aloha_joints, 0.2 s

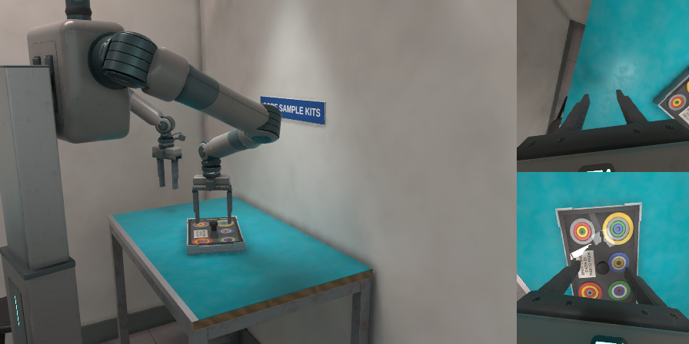R joints 67 7 -107 89 -114 71 -135, 502 50 72, 0 -1 -100, 70 -72 1, 106. L joints 85 57 -124 98 81 -53 60, 541 421 128, 0 0 -100, 26 -97 0, 64. Torso joints 918. Camera -435 -1243 612, 65 73 -22, 74 -67 -1
[1.489, 0.996, -2.156, 1.709, 1.408, -0.929, 1.040, 0.50, 1.166, 0.130, -1.869, 1.550, -1.998, 1.241, -2.359, 0.83, 0.918]

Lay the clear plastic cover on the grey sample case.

[1.490, 0.996, -2.156, 1.710, 1.407, -0.930, 1.042, 0.50, 1.231, 0.199, -1.850, 1.703, -1.970, 1.294, -2.306, 0.99, 0.918]
